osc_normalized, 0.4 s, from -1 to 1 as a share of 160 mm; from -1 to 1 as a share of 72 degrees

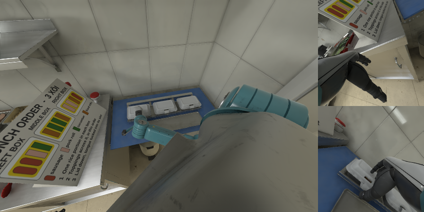R 450 -266 66, 32 -25 -92, 73 -55 40, 46, tips 15 5 124, 15 88 125, 6 43 73. L 281 237 41, 0 0 -100, -100 0 0, 96, tips 15 12 123, 21 -106 124, 4 -106 125. Base. Head -48 49. Camera 86 -57 627, 44 -48 -76, -74 -67 0

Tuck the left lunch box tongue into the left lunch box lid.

[0.035, -0.021, 0.020, 0.013, 0.013, 0.000, 0.17, 0.000, 0.010, 0.000, 0.000, -0.047, 0.000, 0.000, 0.000, 0.000, 0.000, 0.000, 0.000, 0.000, 0.000, 0.000, -1.00, 0.000, 0.000, 0.000, 0.000, 0.000, 0.000, 0.000, 0.000, 0.000, 0.000, 0.000, 0.000, 0.000, 0.000]
